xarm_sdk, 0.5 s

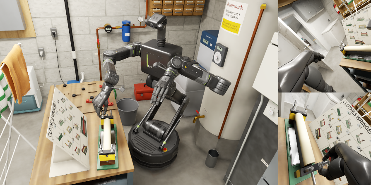R 663 61 122, 1 0 -100, 100 7 1, 12, tips 16 28 125, 16 65 126, 6 45 64, -10 40 58, -22 41 52. L 495 331 272, 34 7 -94, -92 -18 -34, 96, tips 15 12 123, 21 -106 124, 4 -106 125, -13 -107 122, -28 -104 102. Base. Camera 1239 829 881, -64 -54 -54, -66 75 3
right.set_servo_cartesian([662.5, 61.2, 122.3, 179.3, 0.1, 93.8])
right.set_gripper_position(107)
right.move_thumb(15.6, 28.0, 125.0)
right.move_index(15.5, 65.4, 126.1)
right.move_middle(6.1, 44.9, 64.3)
right.move_ring(-10.1, 40.5, 58.0)
right.move_little(-22.1, 40.6, 51.9)
left.set_servo_cartesian([495.5, 330.5, 272.4, -159.8, 0.0, -78.8])
left.set_gripper_position(850)
left.move_thumb(15.1, 12.0, 123.1)
left.move_index(21.1, -105.7, 124.2)
left.move_middle(4.0, -106.2, 125.3)
left.move_ring(-12.5, -106.9, 121.5)
left.move_little(-28.1, -104.4, 102.2)
base.move(0.0, 0.0, 0.0)

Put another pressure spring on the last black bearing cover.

right.set_servo_cartesian([662.2, 61.3, 134.0, 179.3, 0.1, 93.8])
right.set_gripper_position(111)
right.move_thumb(15.5, 27.5, 124.0)
right.move_index(15.3, 65.5, 125.2)
right.move_middle(6.2, 44.2, 73.9)
right.move_ring(-10.1, 40.1, 63.3)
right.move_little(-21.4, 39.5, 59.2)
left.set_servo_cartesian([495.5, 330.3, 272.5, -159.9, -0.1, -78.8])
base.move(0.0, 0.1, 0.0)
